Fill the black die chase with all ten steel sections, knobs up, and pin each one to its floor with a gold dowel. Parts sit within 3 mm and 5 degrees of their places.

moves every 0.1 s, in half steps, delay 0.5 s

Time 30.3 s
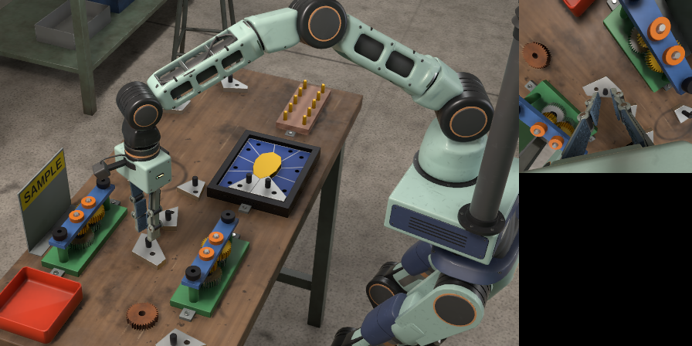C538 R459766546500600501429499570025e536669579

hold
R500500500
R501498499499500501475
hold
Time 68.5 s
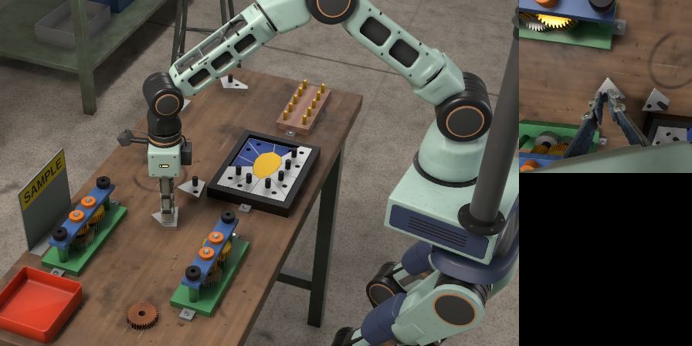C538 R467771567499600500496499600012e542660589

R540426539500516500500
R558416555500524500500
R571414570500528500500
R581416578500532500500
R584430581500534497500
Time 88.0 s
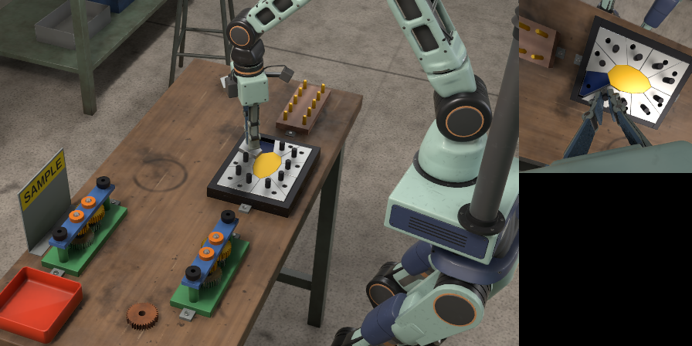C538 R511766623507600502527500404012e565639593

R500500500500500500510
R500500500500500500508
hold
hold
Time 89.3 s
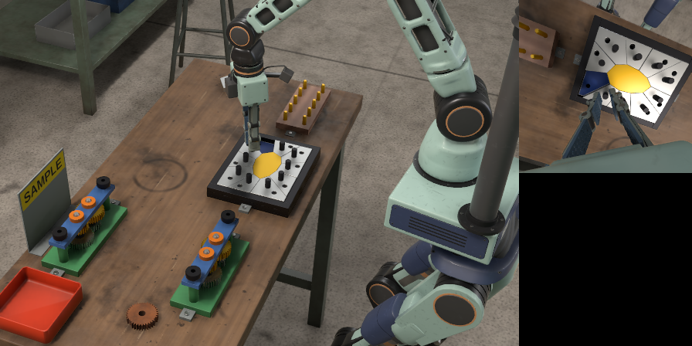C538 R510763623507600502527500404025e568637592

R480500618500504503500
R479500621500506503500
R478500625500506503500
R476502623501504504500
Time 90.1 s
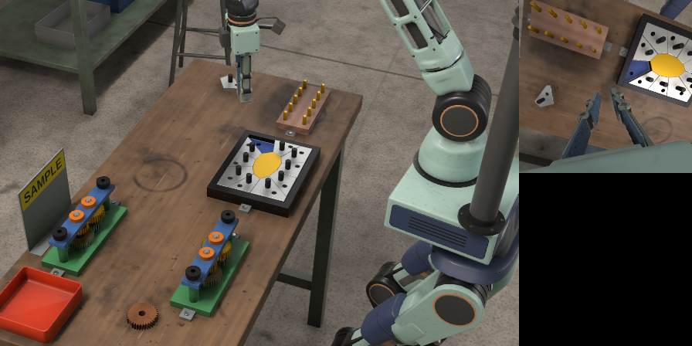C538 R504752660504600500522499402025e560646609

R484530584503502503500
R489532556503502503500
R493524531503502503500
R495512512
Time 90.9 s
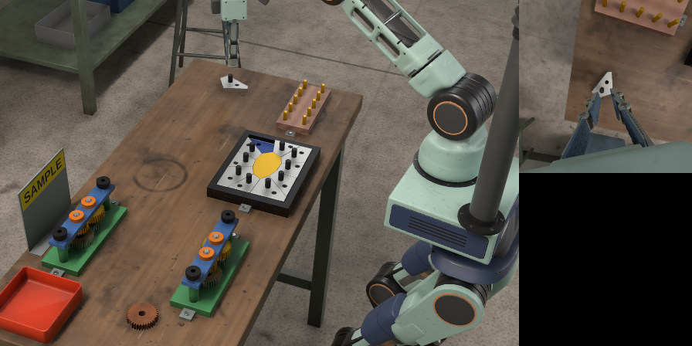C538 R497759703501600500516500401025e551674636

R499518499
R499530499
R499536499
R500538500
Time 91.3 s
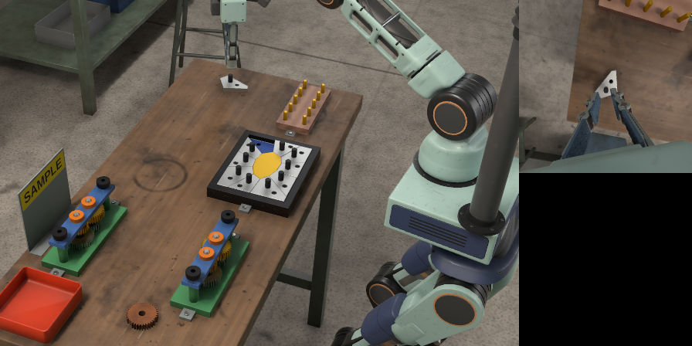C538 R496760704500600500516500401025e551674636

R500532500
R500522500500500503500
R500514500
R500506500
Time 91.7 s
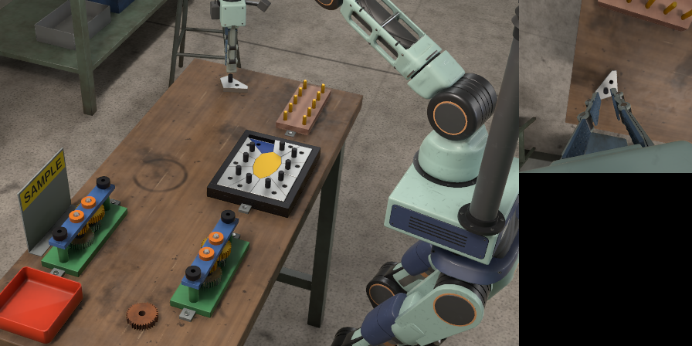C538 R496764704500600501516500401025e550676637

hold
hold
R500500500501500499475
hold
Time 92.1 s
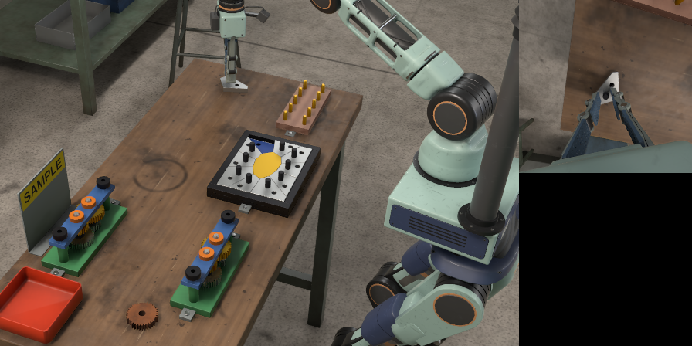C538 R496771703500600500516500401025e549677637

R500500500500500500500
hold
hold
hold
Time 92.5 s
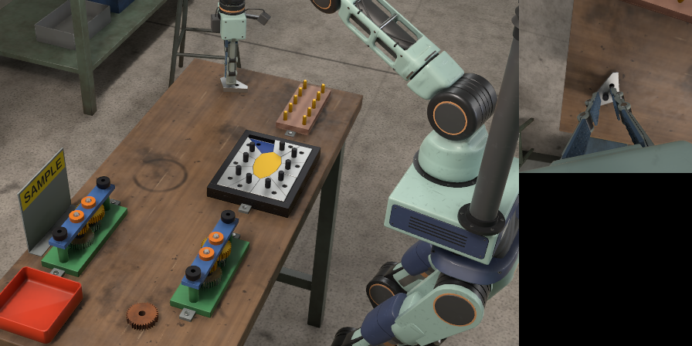C538 R496771703499600501516501401025e549677637

R500492500
R501480499500498500500
R502458490500490500500
R505440479500478500500
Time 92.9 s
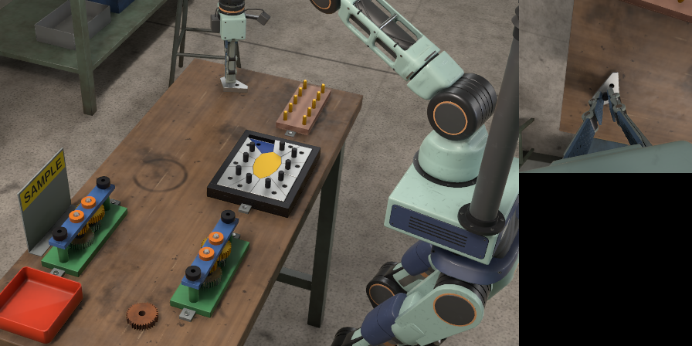C538 R496771703500600501516501401012e549677637

R510424464500460500500
R515420448500446500500
R519432437500436500500e540424464
R519450432499428499500
R521468430499424499500
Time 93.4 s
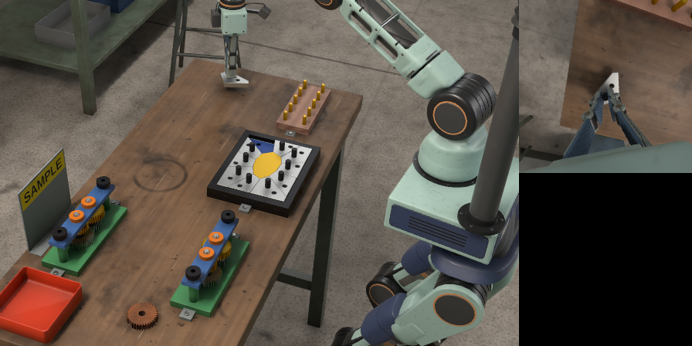C538 R497764701500600501524501403012e551672635

R521484427499424499500
R521494427500424500500
R521498430500424500500
R521498430499424499500
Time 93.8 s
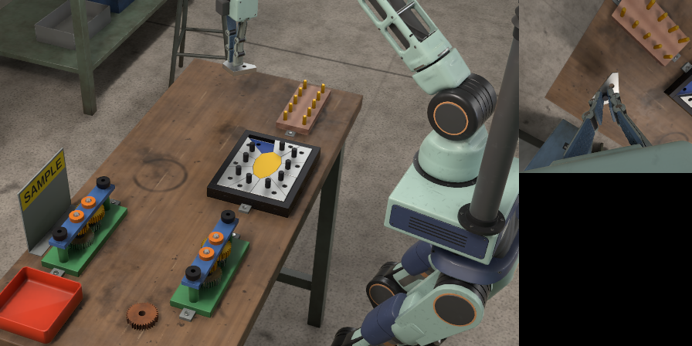C538 R500750689499600501566501425012e559655626

R521496430499424499500
R519496429499424499500
R519496429500424497500
R519498429500424500500
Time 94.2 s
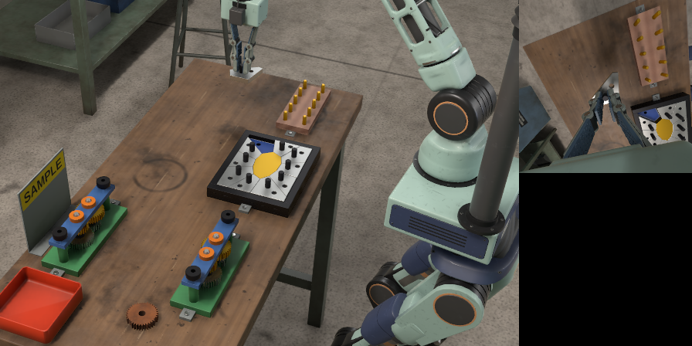C538 R505748673499600501597502474012e568645619

R521500427500424500500
R521504430499424499500
R519512432499424499500
R521526433499426499500
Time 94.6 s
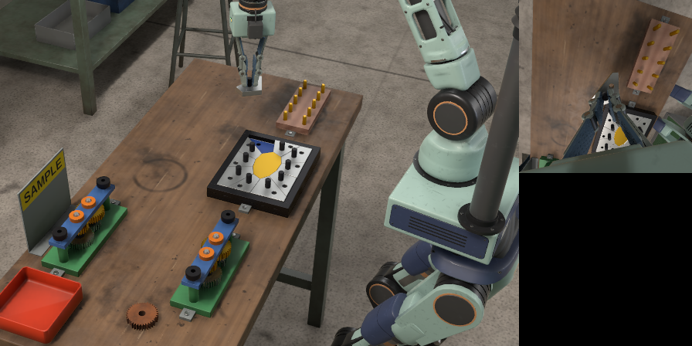C538 R509748657499600501595500532012e575638613

R520538436500430500500
R514544447500444500500
R511542461499458499500
R506530476499474499500
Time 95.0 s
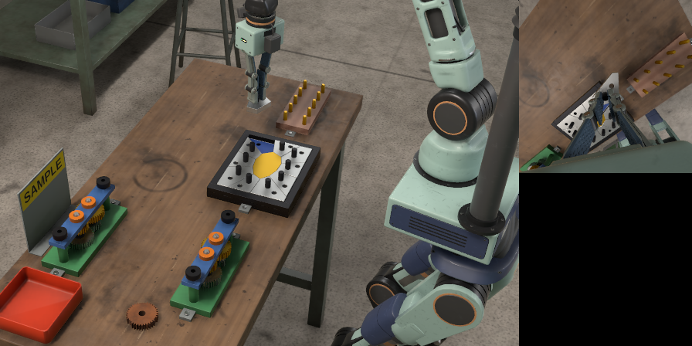C538 R513750642499600500562500579012e581634608

R503518489500488500500
R502506496
hold
hold
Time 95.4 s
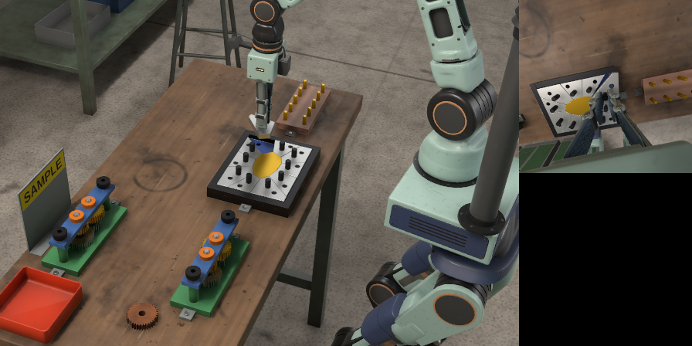C538 R517759630500600500522500598012e581634607

R501500501
R501506501500502500500
R500510500
R501510499
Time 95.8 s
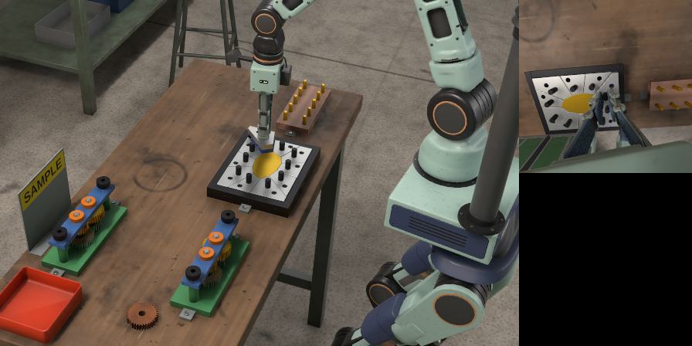C538 R517762628500600500517500599012e580634608

R501510499
R500512500
R500514500
R500512500
R500506500
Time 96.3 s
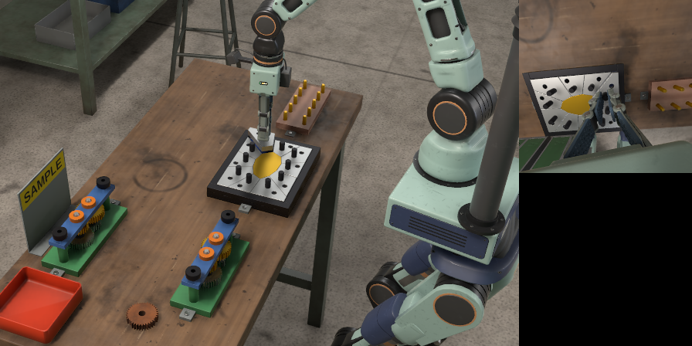C538 R517764628500600500518500598012e579635608

hold
hold
R500500500500500500510
R500500500500500500508
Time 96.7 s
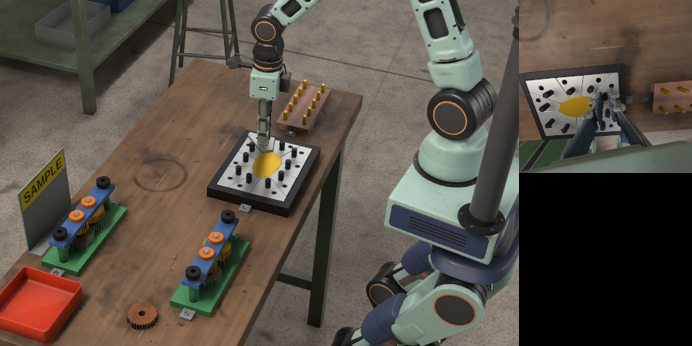C538 R517767628500600500517500598012e577636610

hold
hold
R500496500
R500488500
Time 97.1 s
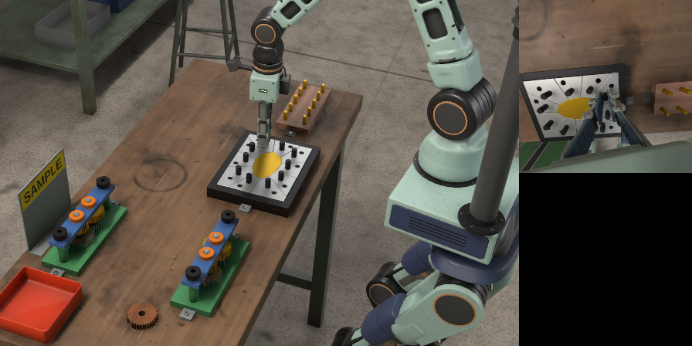C538 R517767628500600500518500598012e577636610

R500472500
R503456500
R511450509500496500500
R521454524500490500500
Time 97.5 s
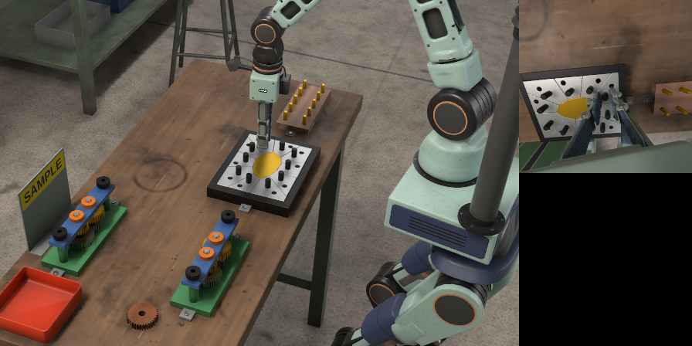C538 R517767628500600500518500598020e577636610

R537466542500482500500
R553482559501474499500
R567496572501470499500
R571500579500468500500
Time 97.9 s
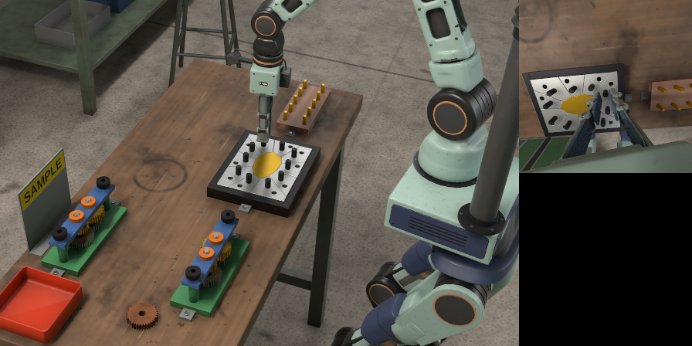C538 R518760629500600500517500599020e583633607

R567506574500470500500
R554516557501476499500
R533522537501484499500
R516522521501492499500
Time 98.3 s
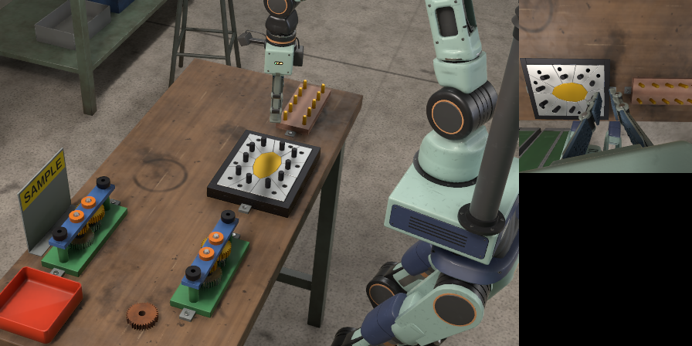C538 R527754639500600501502499600020e590631607

R507516507501496499500
hold
R500500500500500500500
R500500500
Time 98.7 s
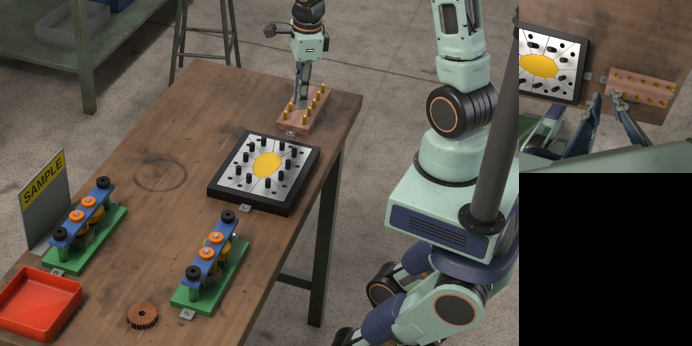C538 R541756653499600500481500598020e594631611

hold
R500504500
R501512499
R501522499
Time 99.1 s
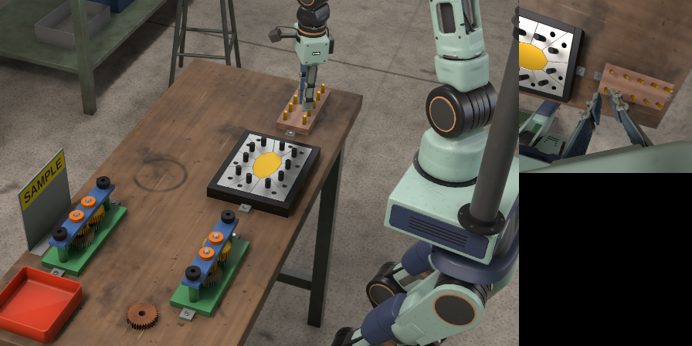C538 R542759655500600501479499598020e593632612

R500530500
R500530500
R500526500
R500520500
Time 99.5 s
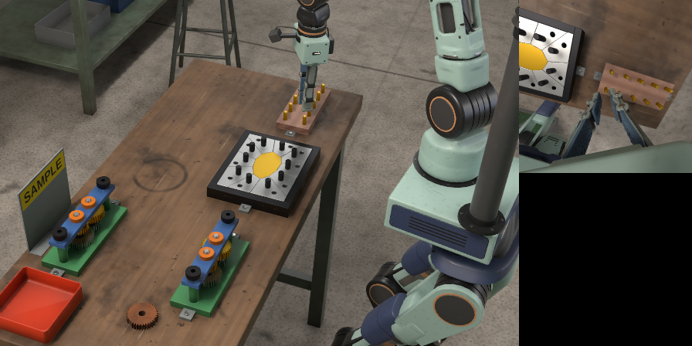C538 R542760655500600501479499598020e592632613

R500514500e499506514
R500508500
hold
hold
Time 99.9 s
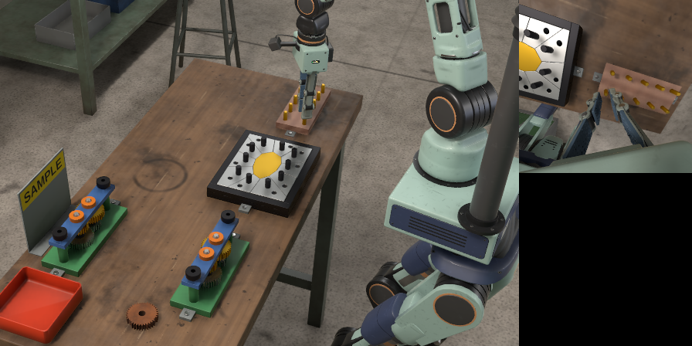C538 R542766655500600500479500598020e590634616

R500500500500500500480
hold
hold
hold
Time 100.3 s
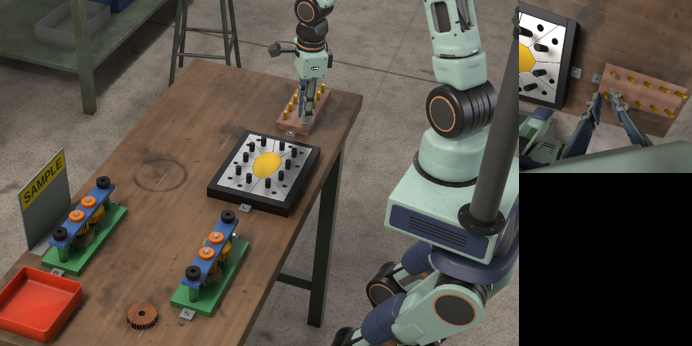C538 R542768655500600500479500598020e590634618

hold
hold
hold
hold
R500492500
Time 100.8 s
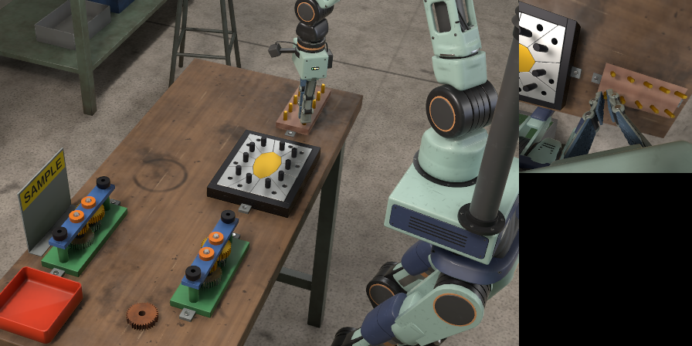C538 R542768655500600500479499598009e590634618

R500480500
R499462499
R499448496
R498440480
R495442461
R492454437
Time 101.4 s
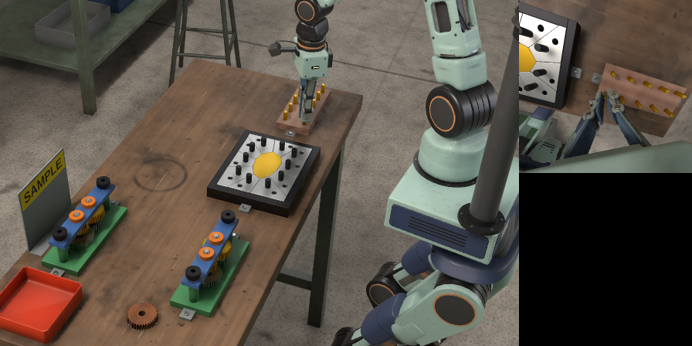C538 R542766655500600500479500598009e591634617

R489470416
R487486399
R486500392
R484516393
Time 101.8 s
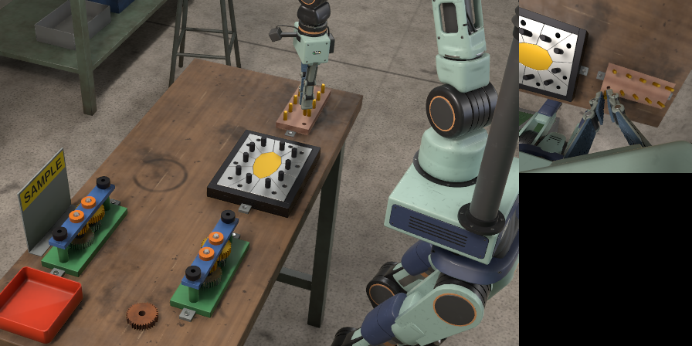C538 R542754651500600501479499598009e596630608

R487526399497500500500
R489534419
R492538440
R495532464
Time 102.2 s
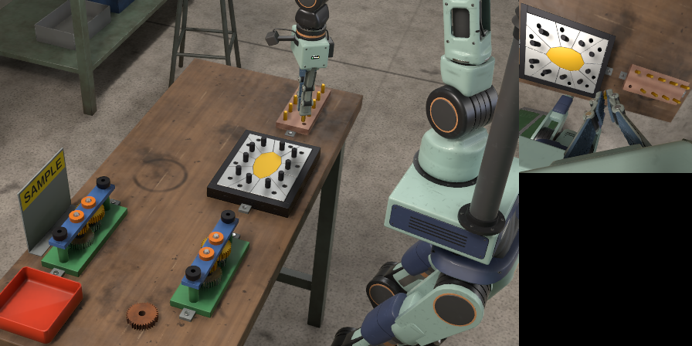C538 R539750630500600501479499598009e600627596

R498520483
hold
hold
hold
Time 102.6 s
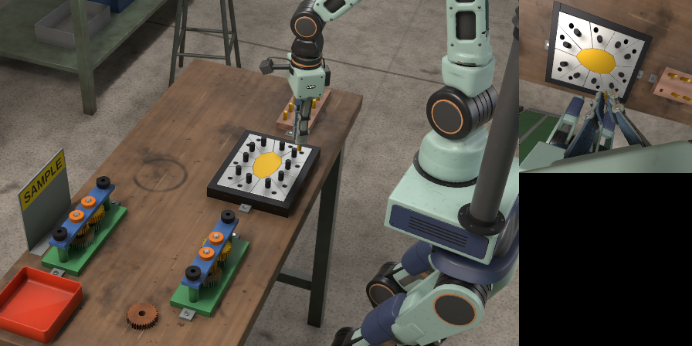C538 R536757611500600501479499598009e598627594

R499506501
R499510501499498499500
R499512501
R500512500
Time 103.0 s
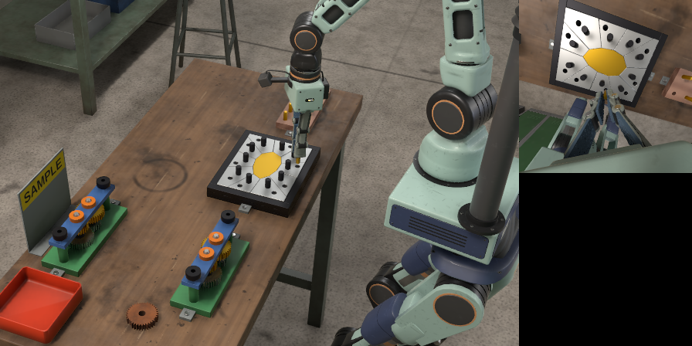C538 R536760609500600500479500598009e596627595

R500512500
R500512500
R500512500
R500516500
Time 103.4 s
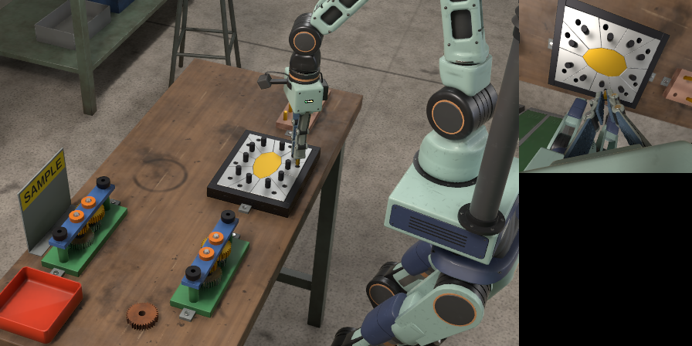C538 R536762609501600499478501598009e594628597

R499516499
R499514499
R501512499
hold
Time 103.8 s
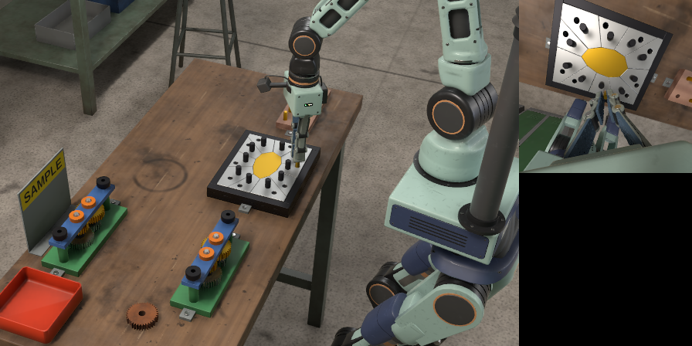C538 R536764609500600500478500598009e593628598

R503508500500500500500
hold
hold
R501512499
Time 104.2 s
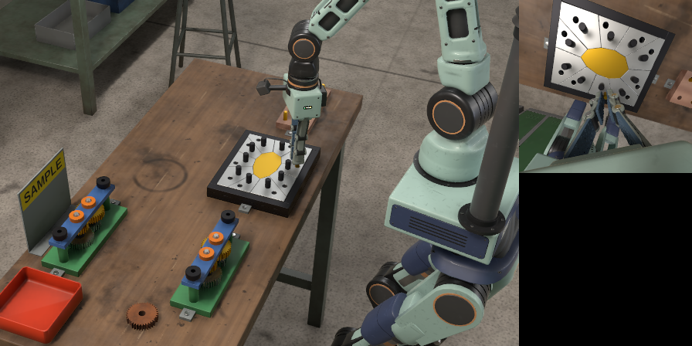C538 R536765609500600500478500598009e592629599

R501516499
R503520500
R503522500
R503520500
R503516500
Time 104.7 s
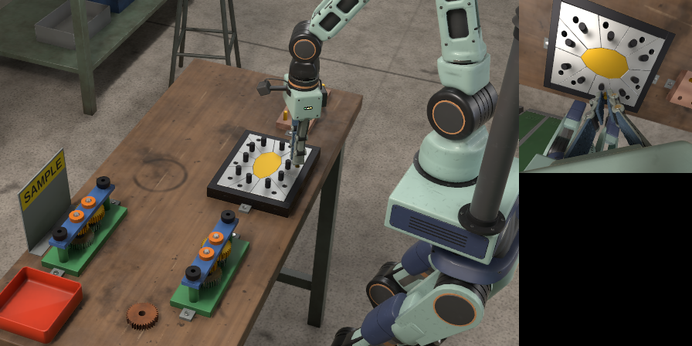C538 R536765609500600500478500598009e592629599

hold
hold
R503506500
R501502499
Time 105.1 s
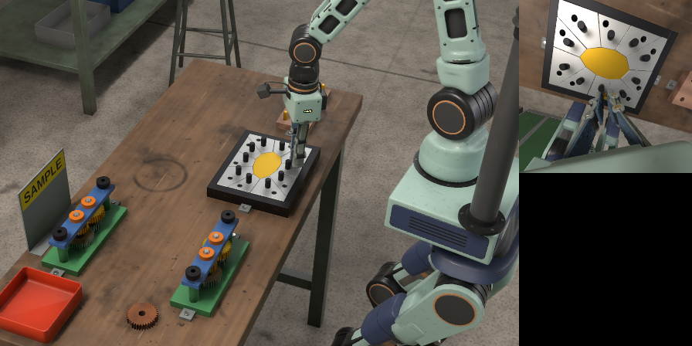C538 R536768609500600500478500598010e590629601

R501500499
hold
hold
hold
R500500500500500500510
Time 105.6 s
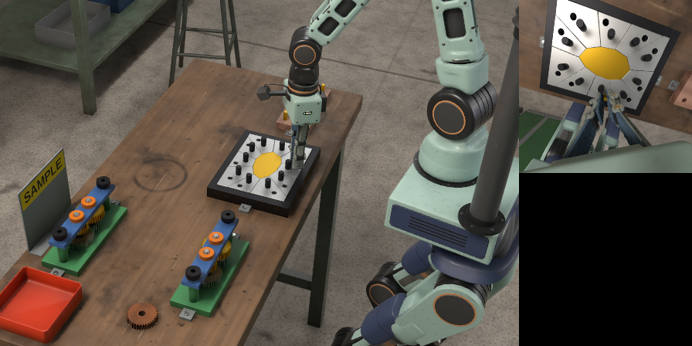C538 R536768609500600500478500598009e590630601

R500500500500500500508
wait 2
R500496500
R500488500
R500478500
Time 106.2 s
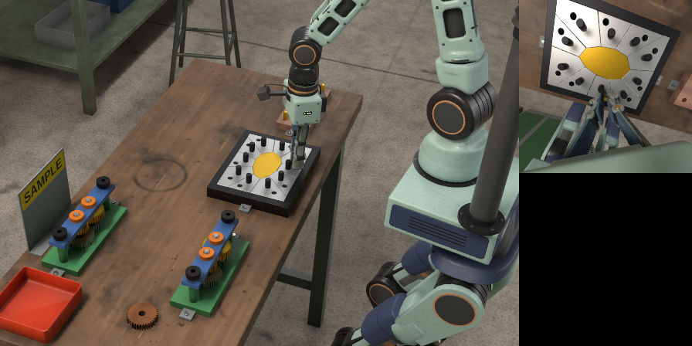C538 R536768609500600500478500598011e590630601

R501470501
R501472501
R500480500
R499488499
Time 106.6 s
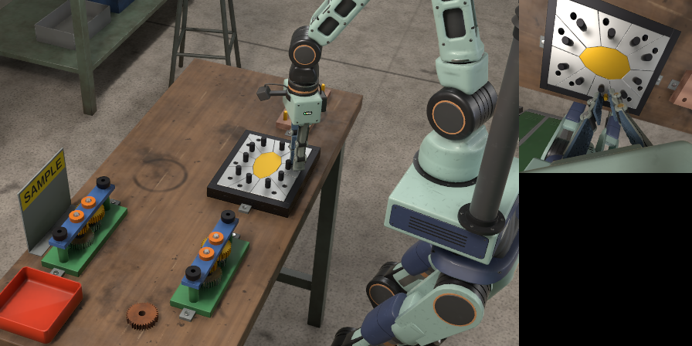C538 R536767609500600500478500598017e591629600

hold
R500500500
R500502500500500500483
hold
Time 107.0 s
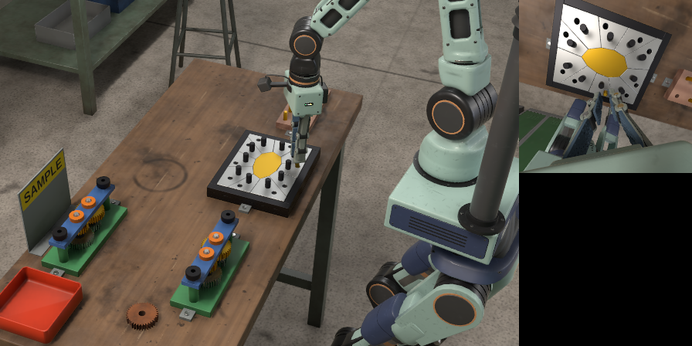C538 R536762609500600500478500598017e595628597

R500500500
hold
R500502500
R500510500
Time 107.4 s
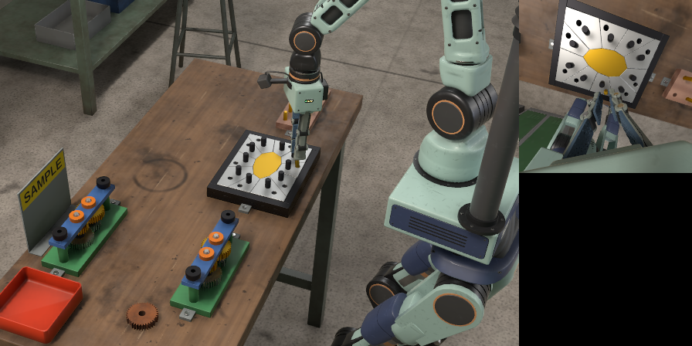C538 R536761609500600500478500598017e595628596

R500520500
R500524500
R500524500
R500528500
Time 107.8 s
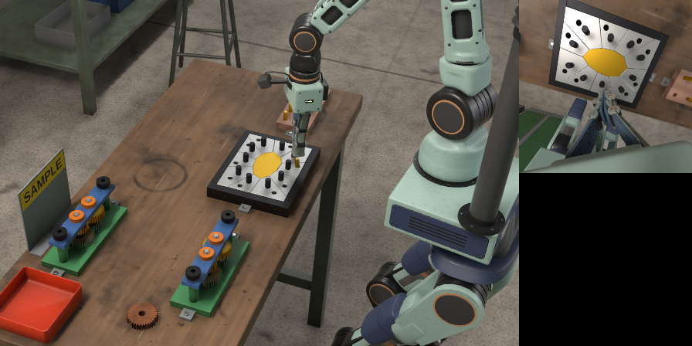C538 R536761609500600500478500598000e595628596

R500532500
R500524500
hold
R500516500
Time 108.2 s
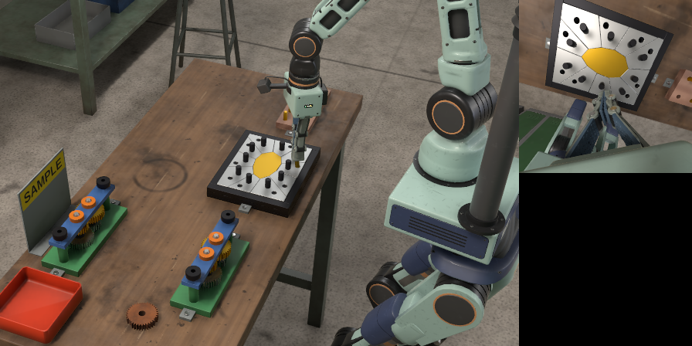C538 R536764609500600500478500598000e592628599

R500508500
R500506500
hold
hold
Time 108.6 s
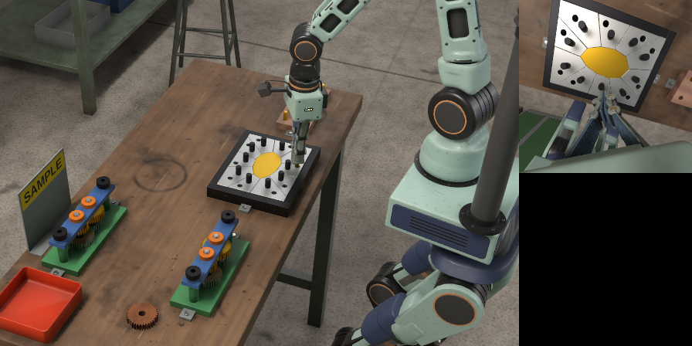C538 R536766609500600500478500598000e591629599

R500498500500500500515
R500486500
R499468501
R500456506
R497464524
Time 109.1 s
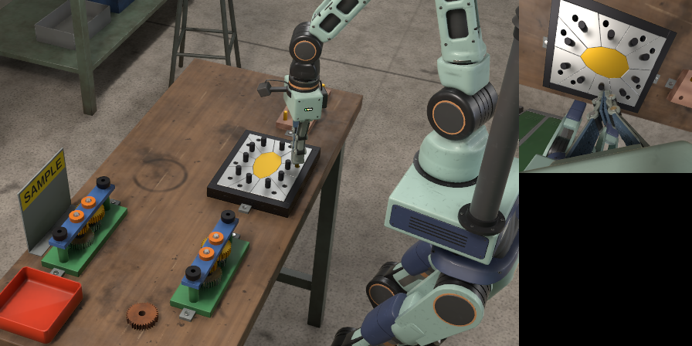C538 R536766609500600500478500598000e592629599

R495476545
R492490572
R489498593500498500500
R489500610
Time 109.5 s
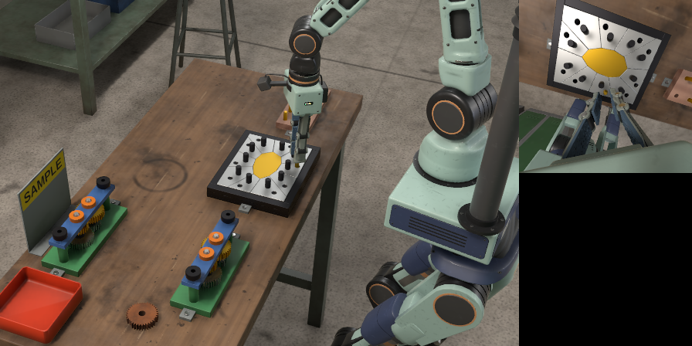C538 R536760610500600500478500598021e596627596

R488500616
R487500614
R489502610503498500500e483522561
R491504592
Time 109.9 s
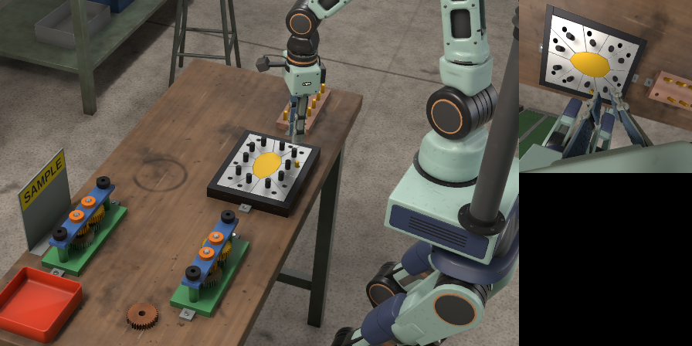C538 R534756624500600500478500597021e595628600

R492506566
R494510538
R498514518
hold
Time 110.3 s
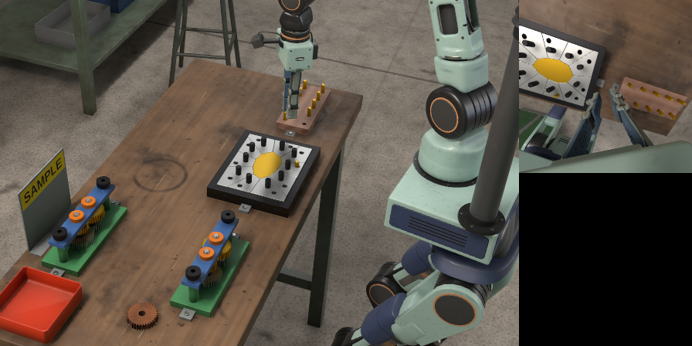C538 R532756649500600499476501597021e590633613

R500502500
hold
hold
R500510500
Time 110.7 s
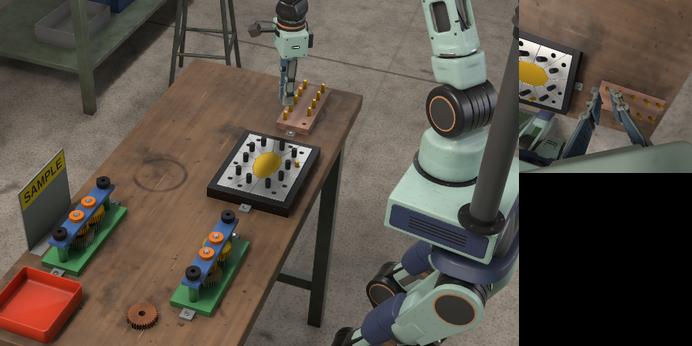C538 R531759659500600500476500597021e588636620

R500518500
R501526501
R503530500
R501530499
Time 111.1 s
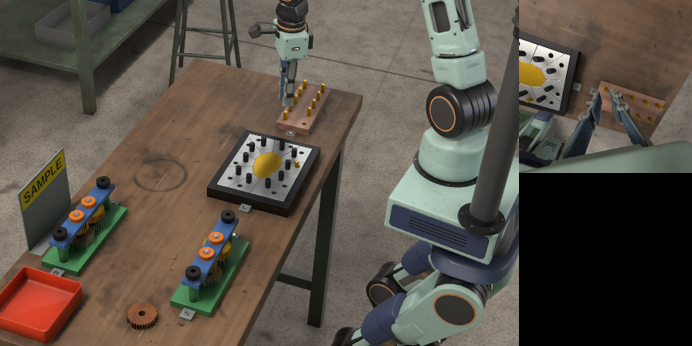C538 R531759659500600500476500597021e588636620

R499526499
R499516501
R500510500
hold
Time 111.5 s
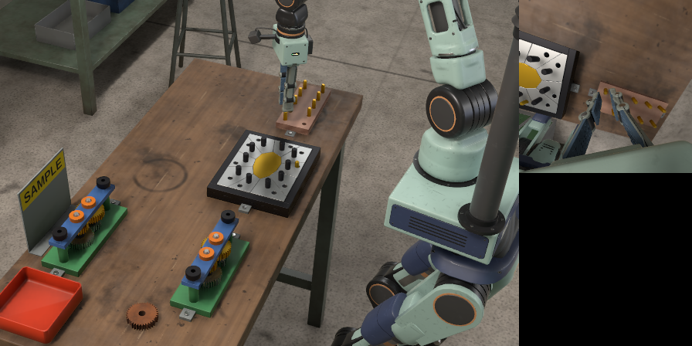C538 R531764660500600500476500597021e586637622

R500502500
R500500500500500500479
R500500500
hold
